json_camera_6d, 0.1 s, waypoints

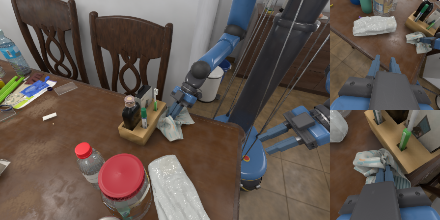R 27 27 717, -51 83 24, -66 -55 50, 6. L 285 94 466, -74 52 42, -12 -72 68, 30. Base. Camera 558, 3 -69 -72
{"right": {"position": [0.027, 0.027, 0.717], "rotation": [-0.545, -0.099, -0.833, -0.665, -0.554, 0.501], "gripper": 0.006}, "left": {"position": [0.285, 0.094, 0.466], "rotation": [-0.659, -0.455, -0.598, -0.119, -0.722, 0.681], "gripper": 0.030}, "base": [0.000, 0.000, 0.000]}

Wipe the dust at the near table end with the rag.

{"right": {"position": [0.040, -0.037, 0.665], "rotation": [-0.552, -0.096, -0.828, -0.661, -0.555, 0.505], "gripper": 0.006}, "left": {"position": [0.284, 0.094, 0.466], "rotation": [-0.662, -0.447, -0.602, -0.130, -0.722, 0.679], "gripper": 0.030}, "base": [0.000, 0.000, 0.000]}
